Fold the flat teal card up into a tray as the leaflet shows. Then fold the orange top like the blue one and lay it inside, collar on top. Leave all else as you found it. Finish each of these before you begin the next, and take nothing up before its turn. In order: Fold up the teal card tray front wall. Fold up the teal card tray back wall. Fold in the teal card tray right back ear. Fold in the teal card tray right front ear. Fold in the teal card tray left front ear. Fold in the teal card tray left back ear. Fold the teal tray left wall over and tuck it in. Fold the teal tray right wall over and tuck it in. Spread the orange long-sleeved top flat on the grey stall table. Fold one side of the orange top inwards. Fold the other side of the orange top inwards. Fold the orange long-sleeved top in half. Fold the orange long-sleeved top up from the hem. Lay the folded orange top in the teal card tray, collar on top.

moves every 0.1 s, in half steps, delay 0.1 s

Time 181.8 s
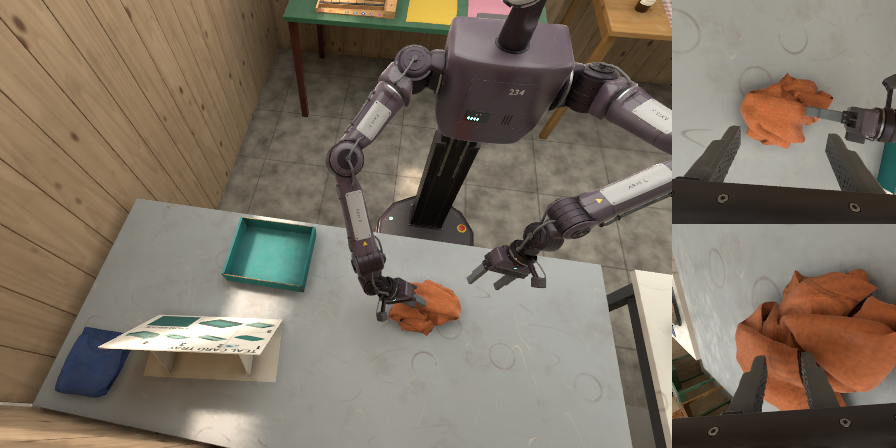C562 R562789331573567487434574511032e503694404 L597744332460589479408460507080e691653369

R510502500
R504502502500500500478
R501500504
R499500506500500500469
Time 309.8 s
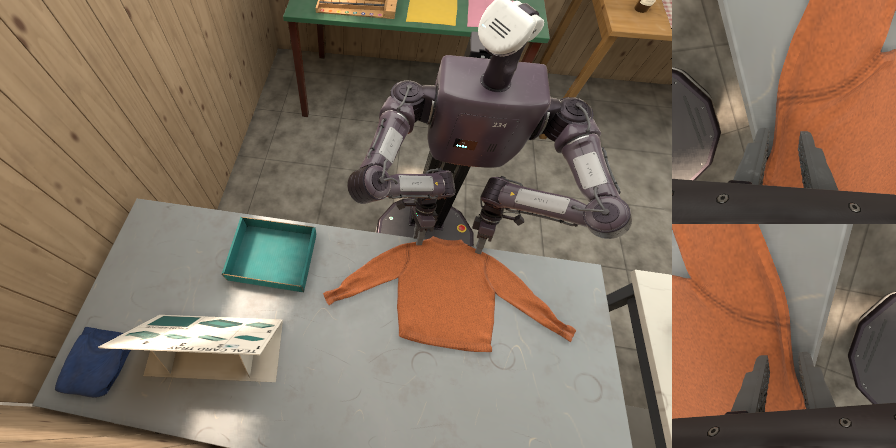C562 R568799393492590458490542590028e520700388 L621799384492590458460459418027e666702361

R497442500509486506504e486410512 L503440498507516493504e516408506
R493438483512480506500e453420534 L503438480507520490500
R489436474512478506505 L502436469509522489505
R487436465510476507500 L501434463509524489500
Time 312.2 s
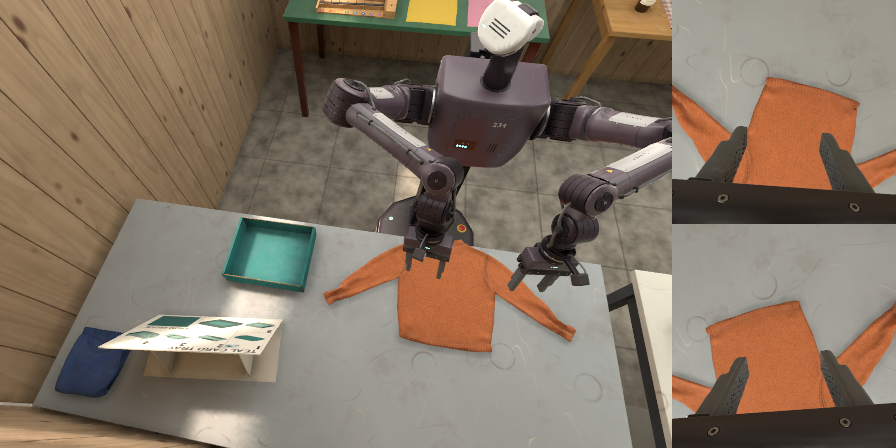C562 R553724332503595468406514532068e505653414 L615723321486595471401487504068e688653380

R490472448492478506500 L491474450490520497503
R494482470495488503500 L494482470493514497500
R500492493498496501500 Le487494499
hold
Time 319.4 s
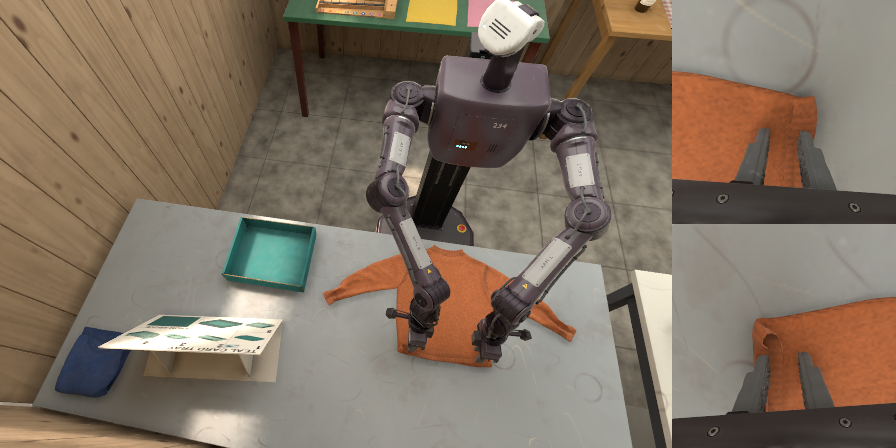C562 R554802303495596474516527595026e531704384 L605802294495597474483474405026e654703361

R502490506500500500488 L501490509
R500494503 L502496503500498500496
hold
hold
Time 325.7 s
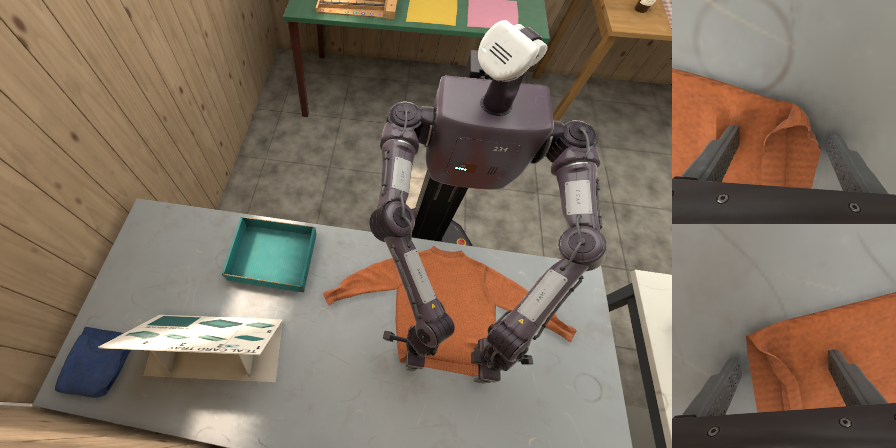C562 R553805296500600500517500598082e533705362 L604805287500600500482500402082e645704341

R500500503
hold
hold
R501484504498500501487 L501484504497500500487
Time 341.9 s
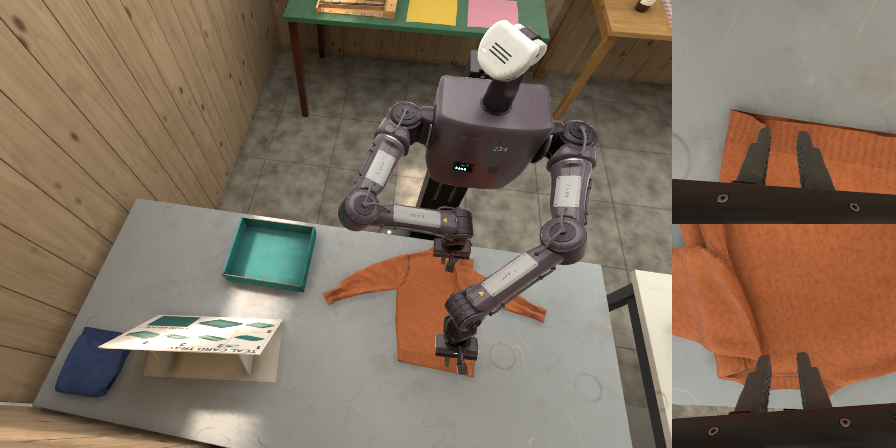C562 R591794369514599498403514517024e512702369 L582794286510594469402515515024e633699344

R502498503498500501503
hold
hold
hold
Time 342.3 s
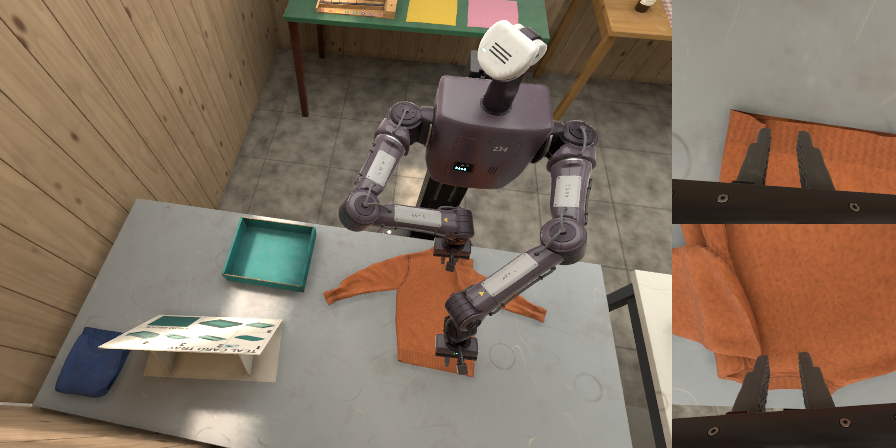C562 R591794369514599497402514517027e512701369 L582794286510594469402515515024e633699344

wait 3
R503500500
Re503492498
hold
L504498502
R497494502500500500506 L504494502500500500507
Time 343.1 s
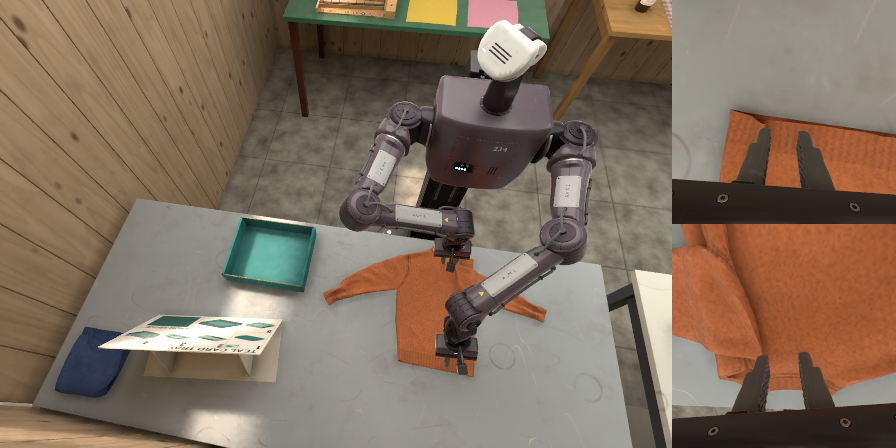C562 R591794369514599497402514517027e513700369 L582794286510594469402515515024e633699344

R480474502501500504500 L506472508502500503500
R462454502499500508512 L509448513503502508513
R456446500498500511500 L514438517504502509500
R453446496498500511519e483432514 L514438520506500508507
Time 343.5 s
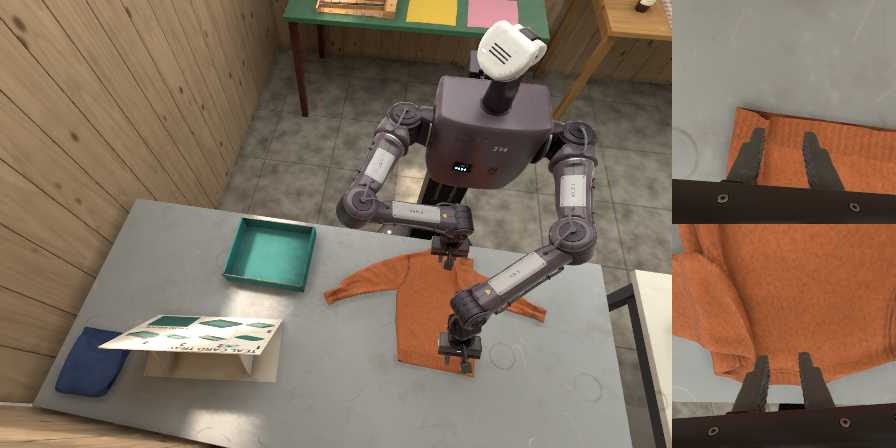C562 R587789369511599497402511517027e510696370 L583789287507595470402512516037e638695342

R453446492498500511500e486418518 L513436522507500510500
R453446489498500511507e486422522 L515436524505502511507
R454446486497500510500e484432529 L519438526505502511500
R453446482496500508505e481432536 L521438529506502508506e542458504
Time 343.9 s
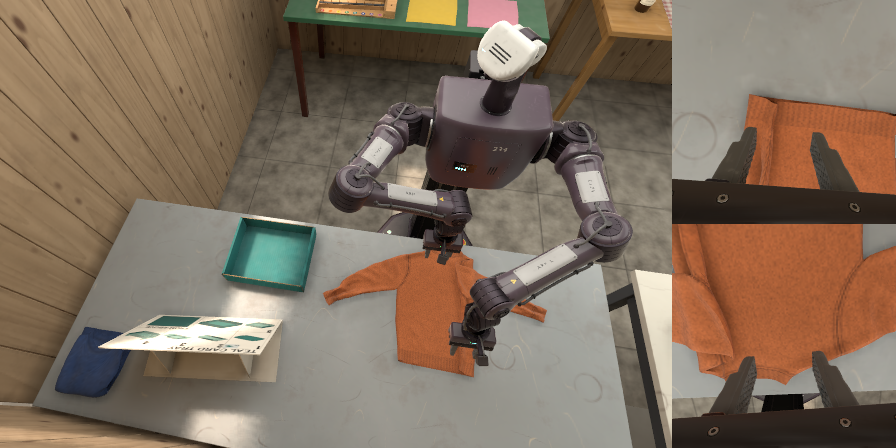C562 R576777367503600495402503517053e506680374 L586775291500596473401504517051e650687341

R453446475496502505500e471446542 L521436534505500504500e530442511
R450442467495500503505e462466547 L525436539506500501506e526436516
R444442459494500502500e464462553 L530436545504500499500e529436521
R443442450494500502505e472456554 L535436549504500499506e532440524
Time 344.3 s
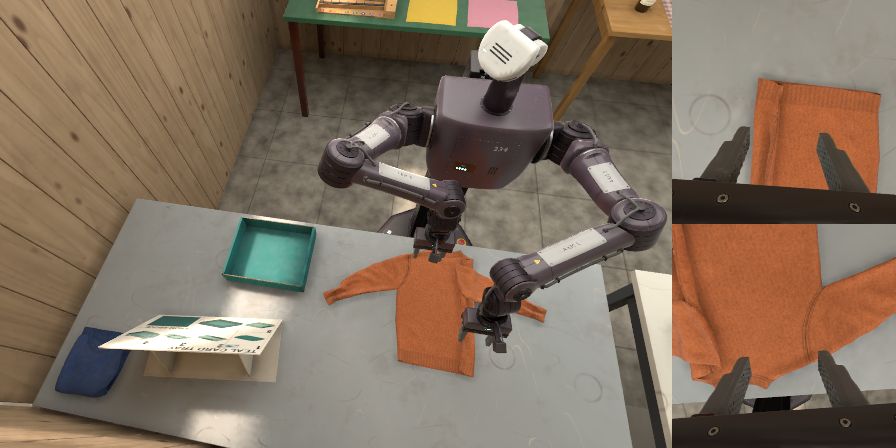C562 R565764361499600491402500517063e500669384 L591761299495597477402499517063e659675343

R447442442492500503500e478470545 L537440552506500498500e532444524
R449444435491500501506e482484533 L535444553504500499506e530448528
R451452431494500502500e489490520 L532448556504500499500e530454528
R455458429492500503505e499492508 L526454558504500499505e525456531
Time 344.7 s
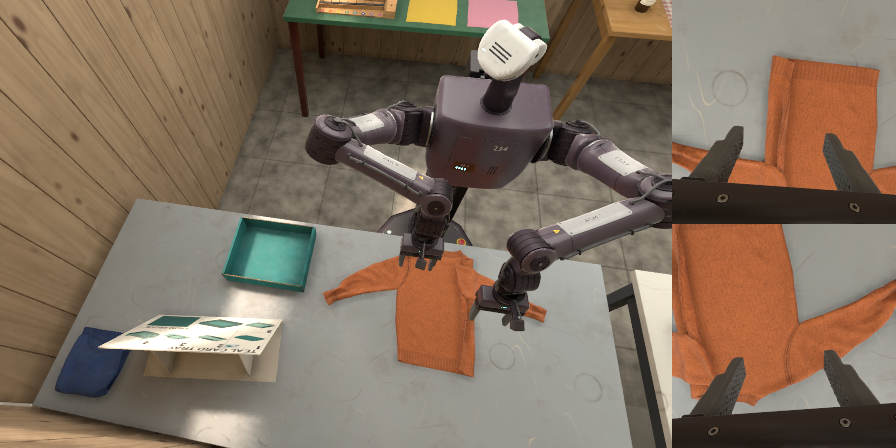C562 R553752348498599486401501517074e494661394 L598747310496598480402499517075e668661350

R464464428492500503500e506492498 L520460557504500499500e520464528
R472470429491500501503e512494489 L516464557506500498504e513472525
R480480431492500499500e512500486 L509468557506500498500e506470525
R487486430492500496500e512504482 L503474559508500497504e497466527
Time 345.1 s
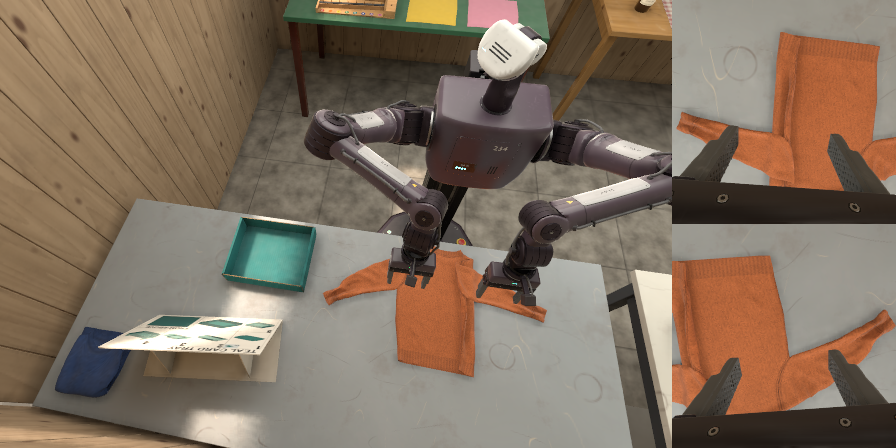C562 R544744331497598481401500517082e494660395 L603738322497598483402500517084e674653356

R490490431491500494500e511508480 L495478562510500497500e494474519
R492492430490500493504e509510481 L491482560509500499500e495486511
R495492430489500491500e511510480 L495490538
R496492429490498493500
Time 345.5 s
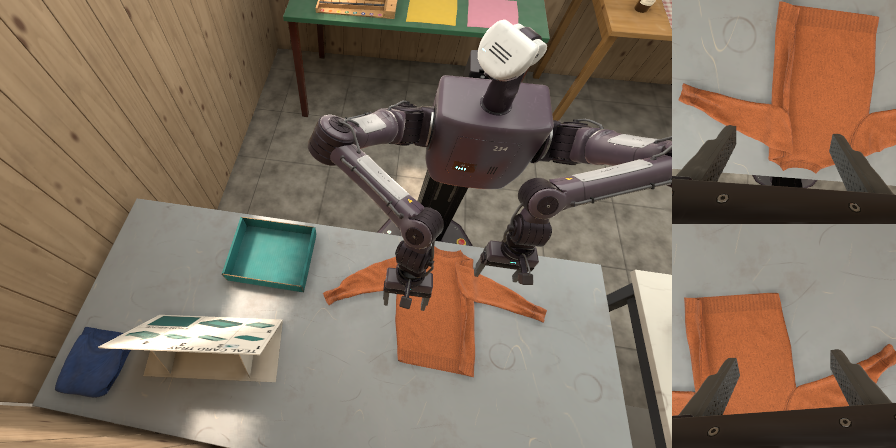C562 R541741315502597475402506517086e496661392 L602733335498599489402500517088e674647361

R496494429490498493500
R498498435490500493500
R499496461
R500496490497500500503
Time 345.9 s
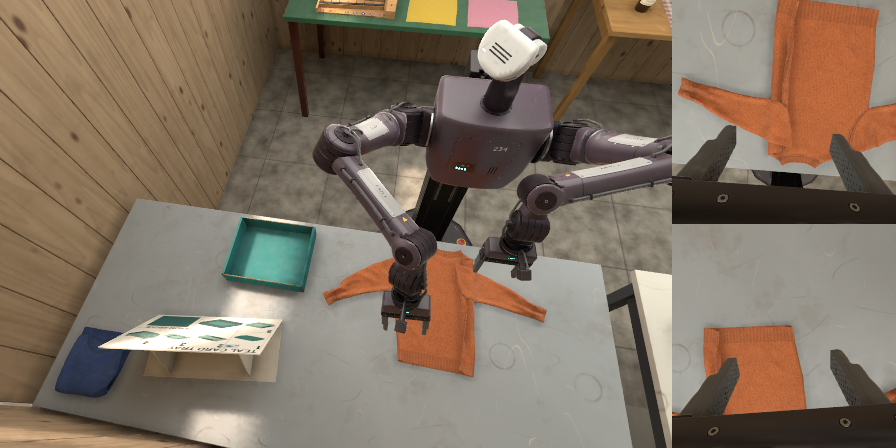C562 R540741299508595468402513515086e499663387 L602733336498599489402500517088e674646362

R502496503
hold
hold
hold
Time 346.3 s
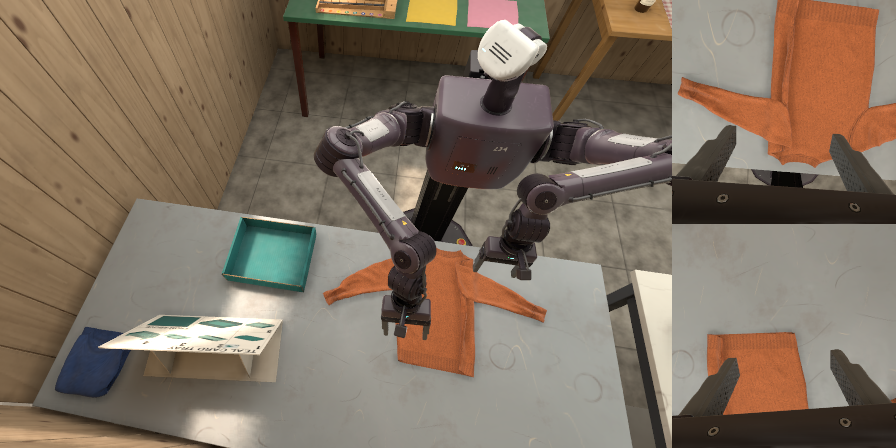C562 R540740298508594467402514515089e500664386 L602733337498599489402500517088e674646362

hold
hold
hold
hold
hold
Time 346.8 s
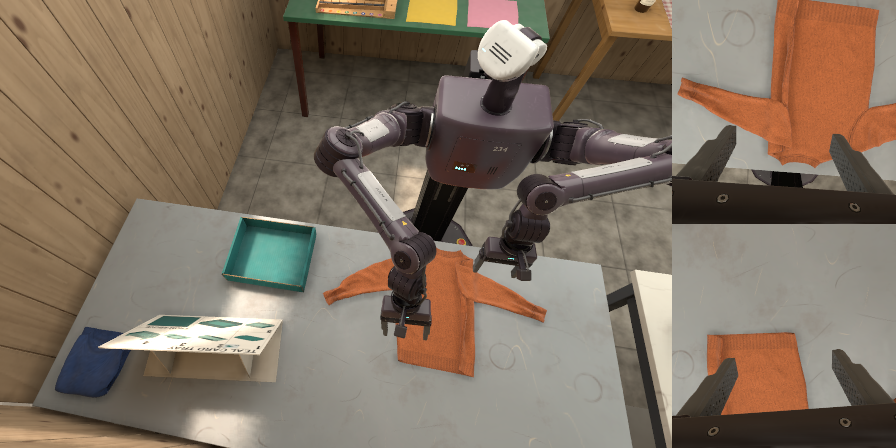C562 R540740298508594467402514515089e500664386 L602733336498599489402500517088e674646361

R501498504
hold
hold
hold
R504514499503500500494 L475508523502500499496
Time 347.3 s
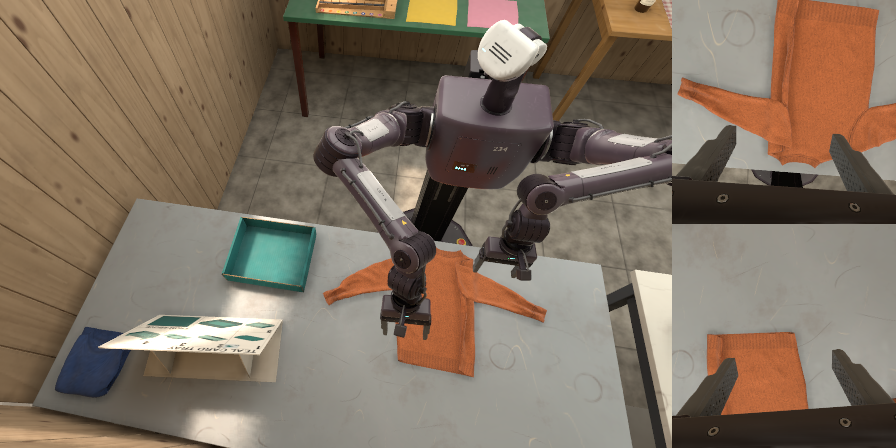C562 R540740298508594467402514515089e500664386 L602733336498599489402500517088e674646361

R508532497506500501489 L448520544503500500491
R507540495506500501500 L437526550
R507538495504500499484 L439528548502500499487
R508538497506500501500 L441530549
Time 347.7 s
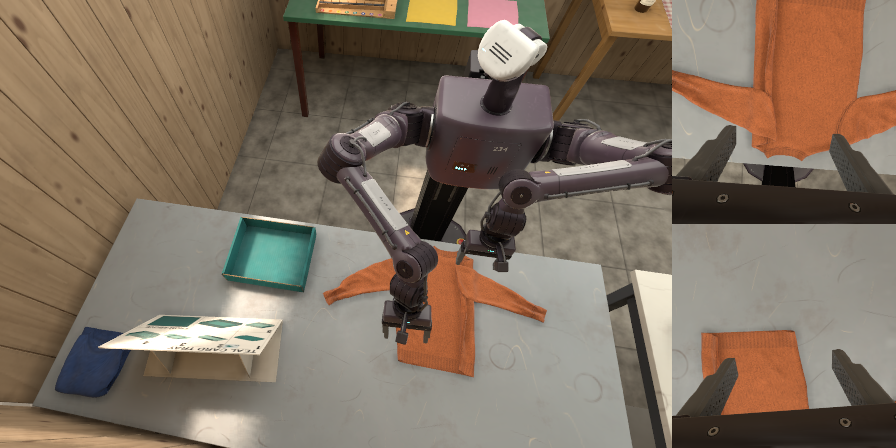C562 R541747297508595471402513515087e502666383 L590737345498600491402500517088e666647359

R509540499506500501488 L441532549503500500482
R509540499506500501500 L443536548e433514491
R508542497506500501494 L445540547503500500479e432516494
R508544497506500501500 L446542545503500500500e432524494
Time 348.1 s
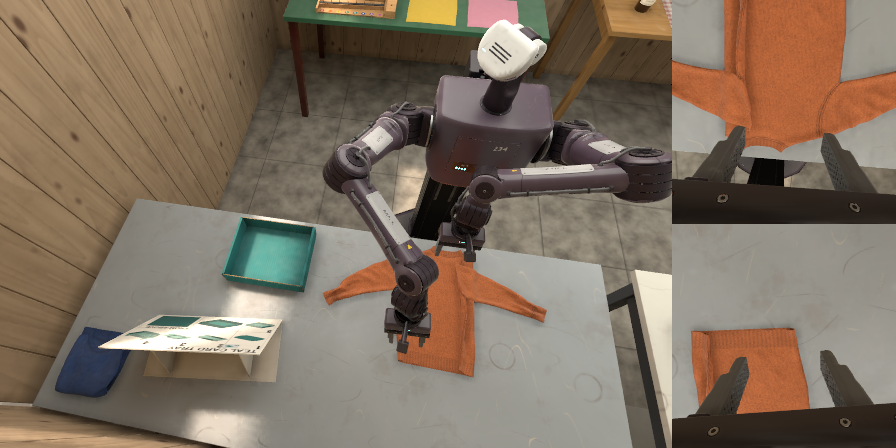C562 R543757296507597475402511516061e505670379 L577745355499600492401501517065e650650356

R506546498506500501493 L448546544503500500494e433530496
R509546499506500501500 L450548540503500500500e436532499
R509548499507500503494 L453550538503500500495
R507548500507500503500 L458554537
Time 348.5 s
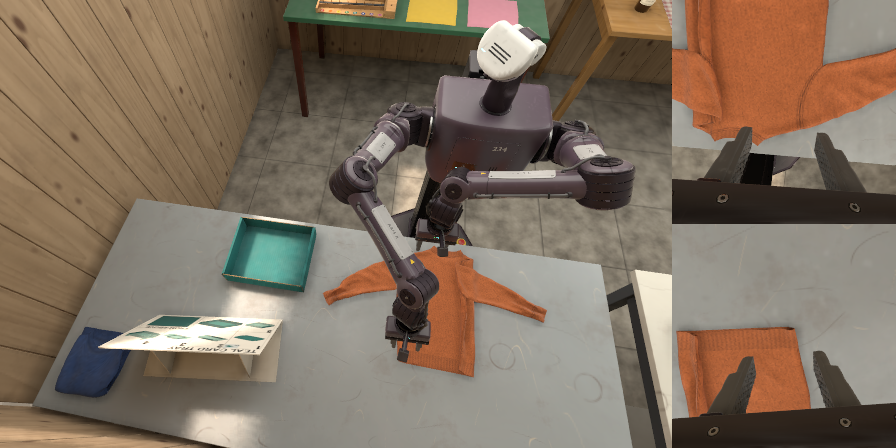C562 R544768295507598480402510517048e509675374 L565756364500600495401501517054e635656356

R507548500507500500493 L463556534503500500495
R504548499507500500500 L468556528
R504548499507500503494 L473556524503500500494
R504546502507500503500 L478558521503500500500
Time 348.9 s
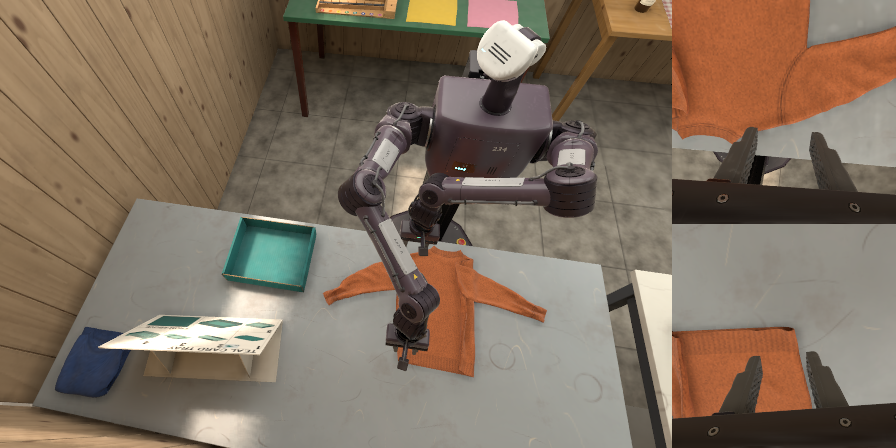C562 R544779294506599486402508517035e514682370 L556769371500600497401501517043e622664357

R505546504506500501495e532526482 L483558517503500500495
R504544502506500501500e530528484 L489556513e482560488
R502542503506498501500e524540485 L494554509501500502500e490568483
R502542503 L497556507e494568485
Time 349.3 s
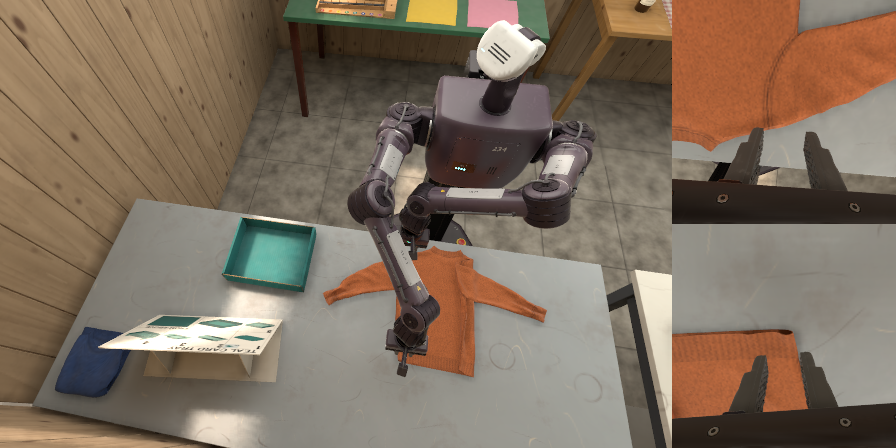C562 R545789294505599491402507517030e519687366 L552782374500600499401500517038e615675356

R502542503 L500556503501502502500e496564488
R501538502 L502556503e500564490
R501536502 L504558502500500500497e496562498
R502536503 L503560500500498500497e496564498
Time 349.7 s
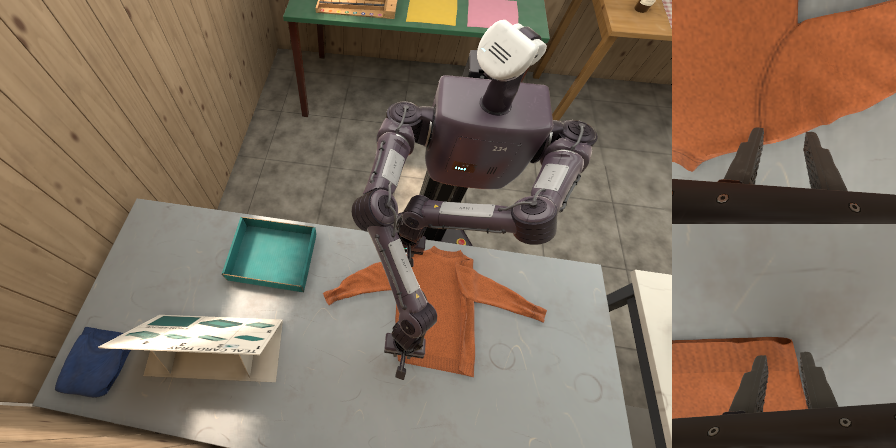C562 R545799294505600492402506517030e522694365 L552795375500600500402500518038e614689354

R501532502e513538498 L501554502e500556497
R501520504e508530497 L504532502
Re505516497 L503510500
R502500503
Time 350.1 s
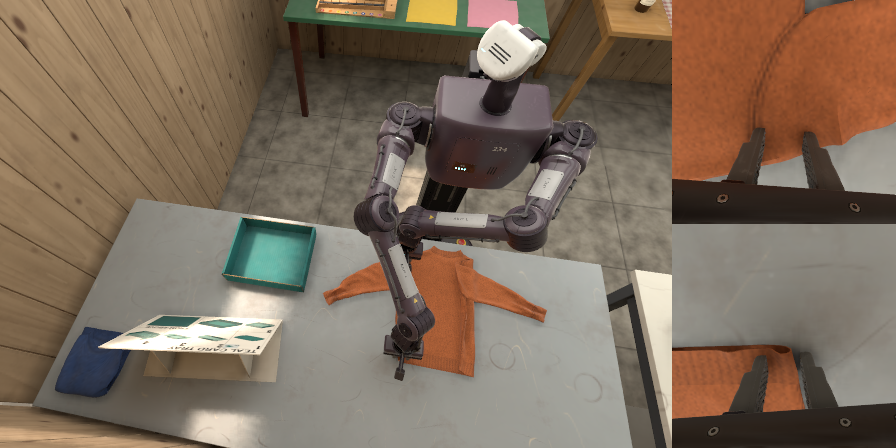C562 R545805294505600492402506517030e523700364 L552805375500600500401500517035e614700354

hold
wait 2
R504500502500502500492 L506502501500500500490
R508500501500502500485 L510502500500500500490e513510494
R510500500500500500500 L513502498500500500490e516518491
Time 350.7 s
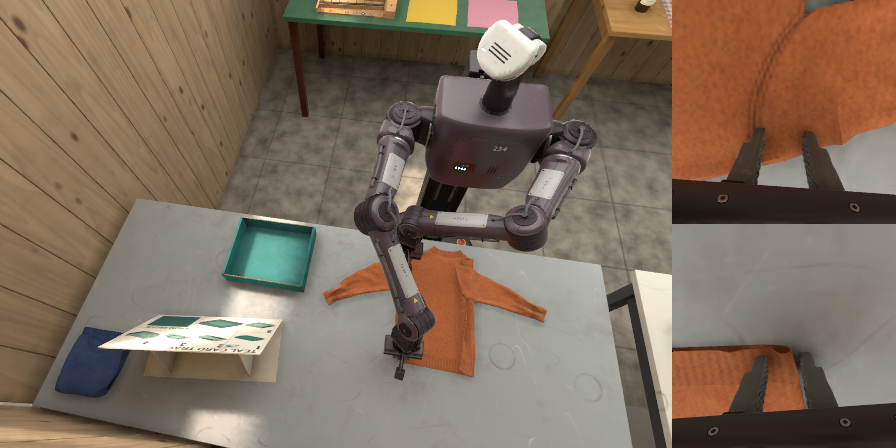C562 R545805294505600492402506518031e523701364 L552805374500600500401500517035e614700354

R513500501500498500478 L516502498e516516491
R513500501 L514502500500500500490e513510494
R510502503500500500495 L512502499500500500490
R508502501 L512502499500500500490
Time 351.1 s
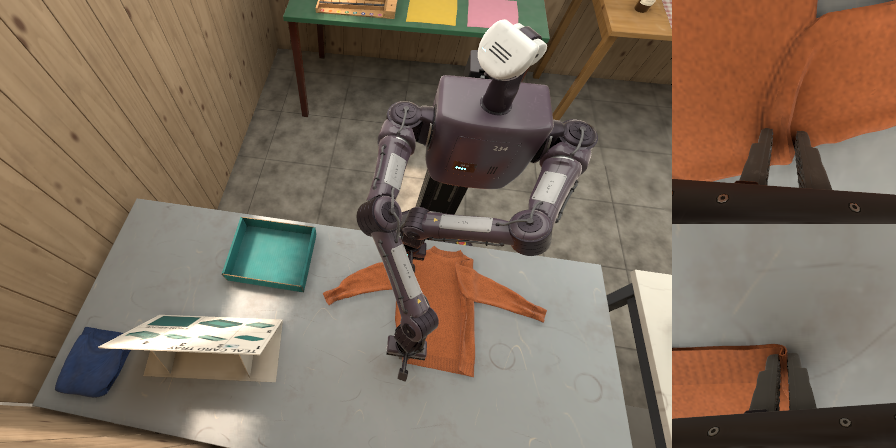C562 R548805294505600492402506517003e525701364 L555805374500600500401500517015e617703352

R508502501 L512502499499500498493
L507502500500500500495
L506502501500500500500
hold
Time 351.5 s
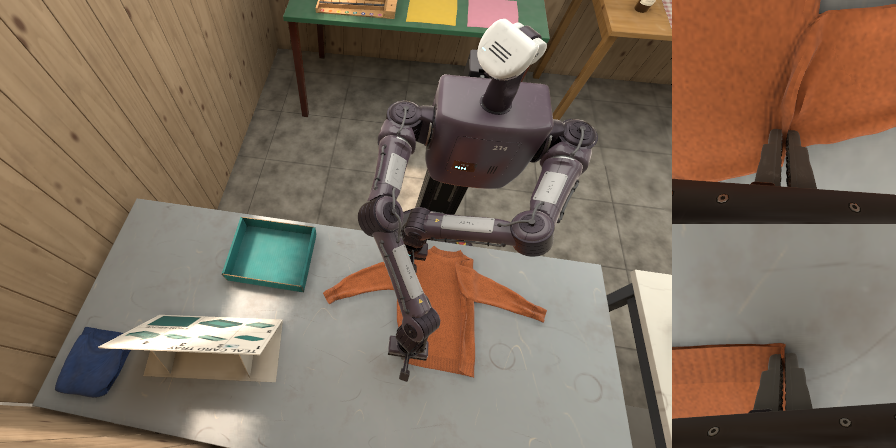C562 R548805293505600492402506517003e526701364 L556805374499600500401499517004e618703351

hold
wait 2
R502496503499500506500 L507488500
R504490502499500508500 L510476500
R506486501497500510500 L510470500
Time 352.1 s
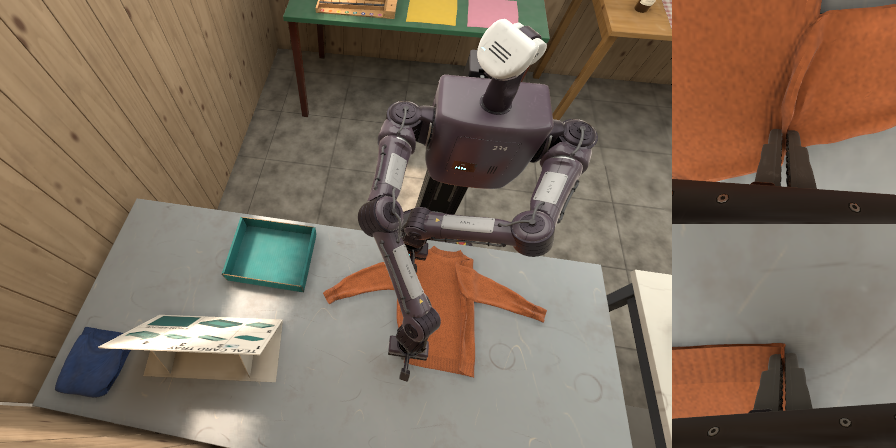C562 R548804294504600492402505517003e526701364 L556804374500600500401500517004e618702351

R507486503497502510500 L511472502
R506486501497502510500 L516476501501500502500
R507486500495500511500 L520480501501500504500
R510488500496500512500 L524482500501500504500
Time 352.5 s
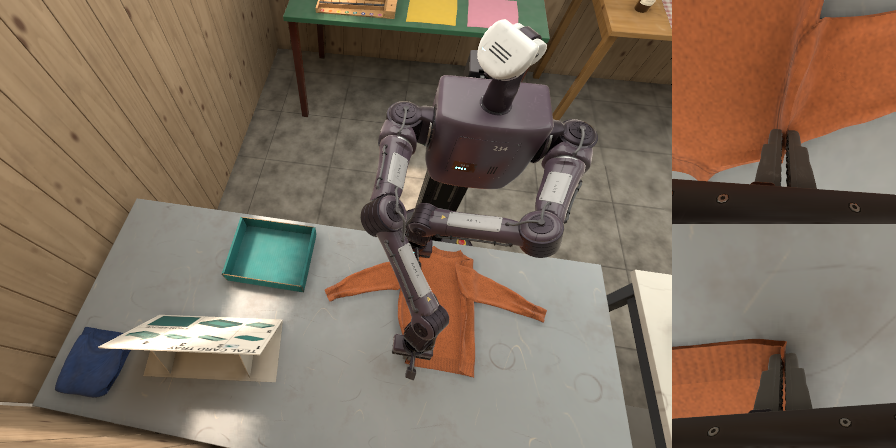C562 R549802293497599490402499518003e528699363 L559798373499600500401499517004e622699349

R513488501496500512500 L530484498502500506500
R516488498496500512500 L535486497500500507500
R518490497496500512500 L537488496500500507500
R519492499495500511500 L535492497503502508500
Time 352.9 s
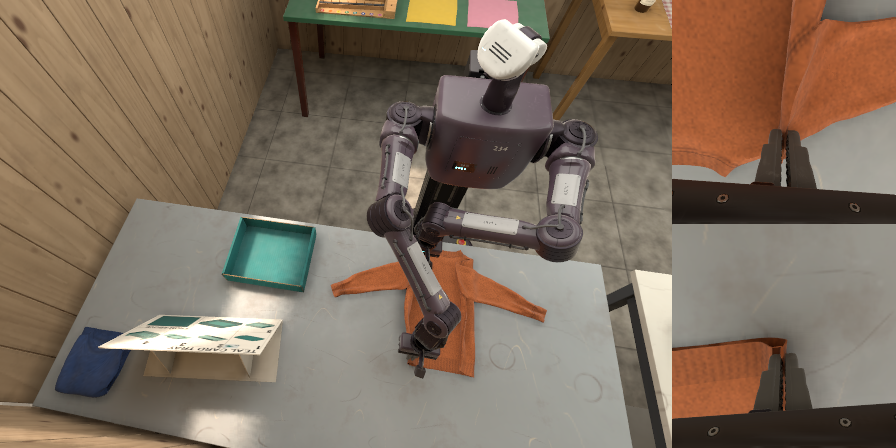C562 R552800293488598487402490518003e532697362 L565795373495600501402495517004e630697345

R520494501495502511500 L535498497503502508500
R519496499495502513500 L534504496500500507500
R519498499495500513500 L534506496502500506500
R519502499495500511500 L532510497502500506500
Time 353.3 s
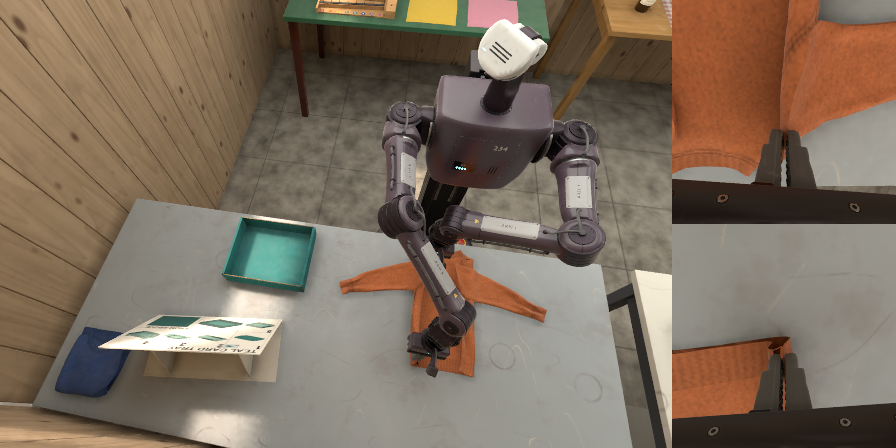C562 R556799292479596484404482519003e539697361 L572794372489599502402489517004e641697342

R520504501495500511500 L530512498500500507500
R517504500495500511500 L528512498500500507500
R517504500495500511500 L527512496502500506500
R516504501495500511500 L522514497501500504500
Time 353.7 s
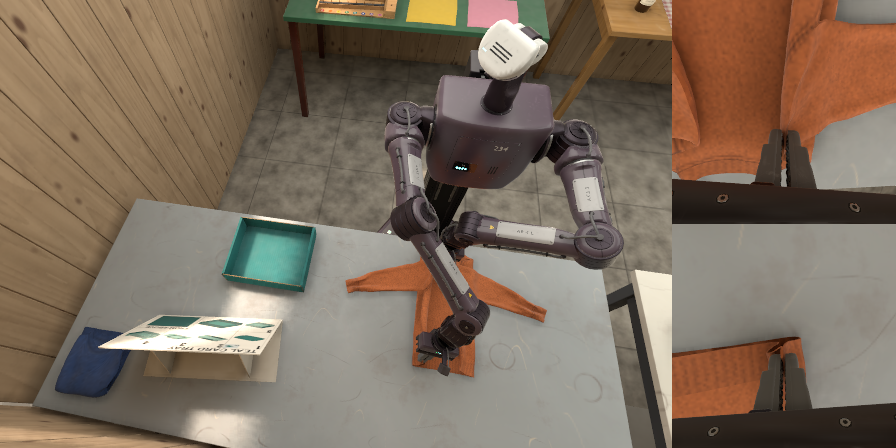C562 R560800291471594481405475520003e547699361 L579797371484599503403483517004e652699340

R516506501497500510500e538532505 L520516498501500504500
R514508500497502510500e541536510 L520518501e528504502
R513506501497502510511e541536510 L517518500500500503509
R510500503e527524508 L512508499500500503500
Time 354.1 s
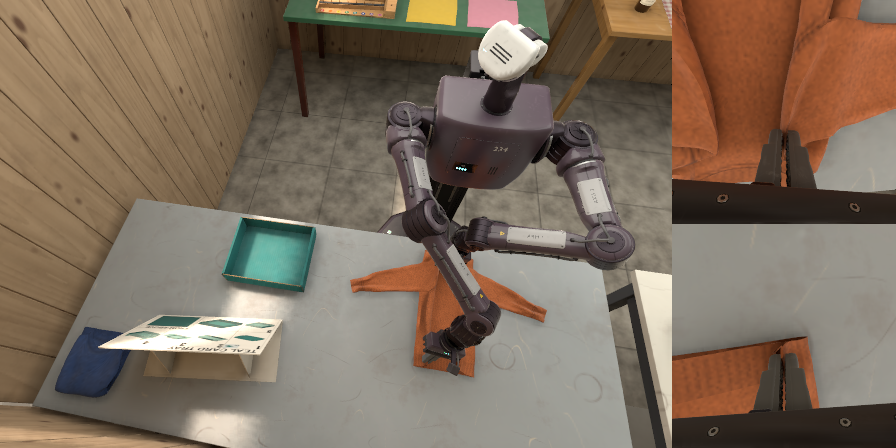C562 R564801290464591478408468521003e555705362 L584801370480598504404480517004e659701340

R507496503500500500519e512512506 L508498501501500502518
R507492503499498496500e497504500 L507494500
R511492502497498492515 L510492500499500498520
R519488499496498488500 L518488497499500496500
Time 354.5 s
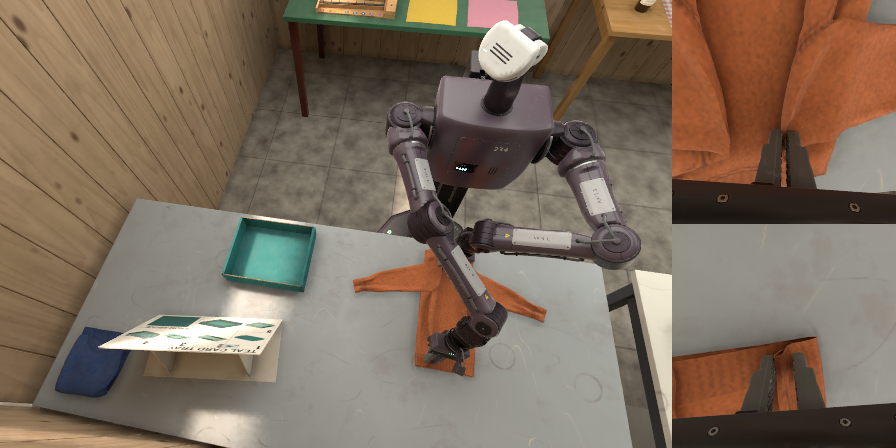C562 R566801290463590478408468521022e557707362 L587801369479598504404479517004e662701340

R528484498498498484500 L527482496500500493520
R533474498498498480500 L531470495499500491500
R532464500496498481500 L528462498499500491500
R517472500496498488500 L516474501498500494500
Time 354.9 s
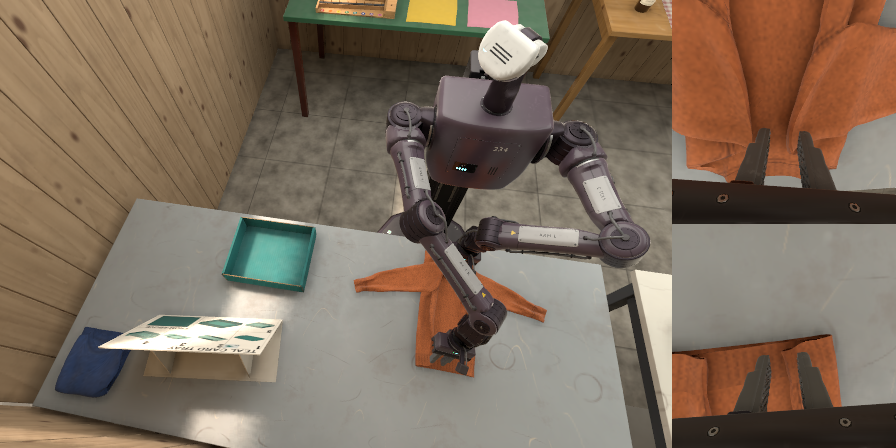C562 R572798289474593475404479520025e551703361 L592797368484599503403483517026e665697341

hold
L500498500
R498500501
hold
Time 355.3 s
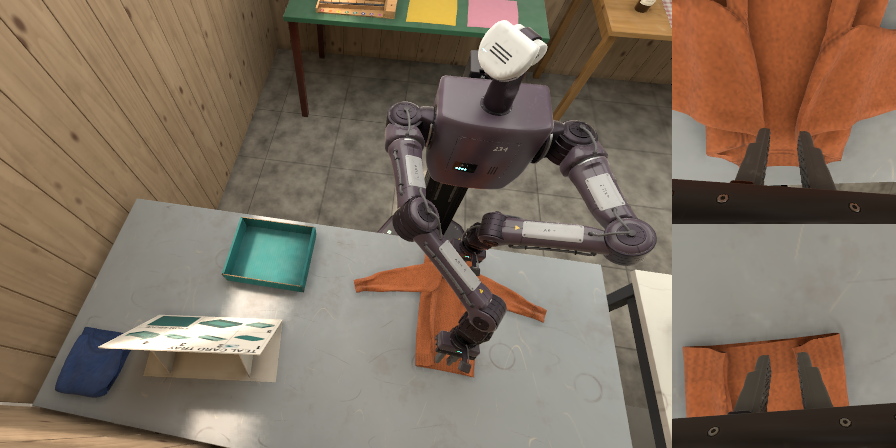C562 R575794288480594474403484520025e547700361 L594794368486599503403486517026e665694341

hold
hold
R496498505 L497500502
hold
R497498502 L497500502
